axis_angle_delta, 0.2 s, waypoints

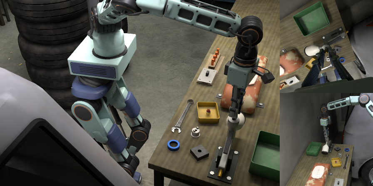R 559 -276 207, 0 -1 -100, -34 -94 1, 16. Base. Camera 495 -1119 899, -23 76 -61, 96 26 -4

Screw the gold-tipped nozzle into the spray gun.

position: 0.0 0.0 -0.4; rotation: 0.09 0.44 -0.89 0.1; gripper: 0.0
base: 0.0 0.0 0.0
